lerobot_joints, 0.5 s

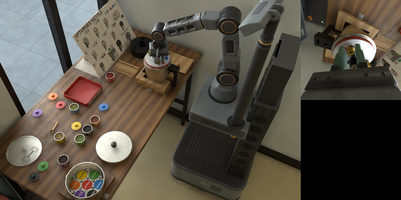R joints -10 3 115 0 62 -109, 421 64 211, 0 0 -100, 87 49 0, 24. Torso joints 432. Base. Camera -59 1211 1420, 26 -57 -78, -91 -42 0
{"j1.pos": -10.1, "j2.pos": 3.0, "j3.pos": 115.3, "j4.pos": 0.0, "j5.pos": 61.7, "j6.pos": -108.9, "grip.pos": 25, "t1.pos": 431.9, "forward.pos": 0.0, "left.pos": 0.0, "turn_left.pos": 0.0}

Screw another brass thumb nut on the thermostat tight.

{"j1.pos": -10.2, "j2.pos": 3.0, "j3.pos": 115.3, "j4.pos": -0.1, "j5.pos": 61.7, "j6.pos": -165.1, "grip.pos": 25, "t1.pos": 431.9, "forward.pos": 0.2, "left.pos": 0.0, "turn_left.pos": 0.0}
